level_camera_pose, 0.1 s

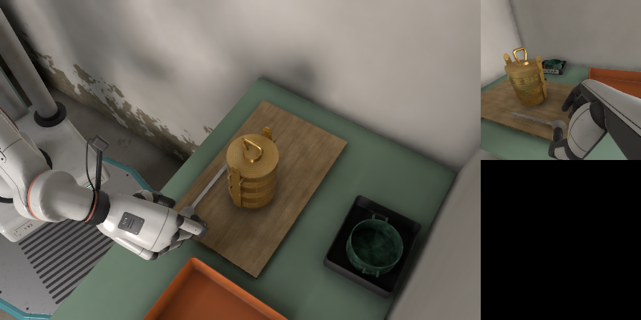R -141 869 424, 34 81 48, 82 0 -57, 26, tips 23 34 155, 24 100 157, 9 62 105, -14 57 94, -31 55 85. Base. Camera 908, -2 84 54, 100 3 0
R465717356534581548582500443026t500500500i500500500m500500500r500500500l500500500 B500500500

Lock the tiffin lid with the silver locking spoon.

R465719356534581548582500443024t500503500i500498500r499500500l501500500
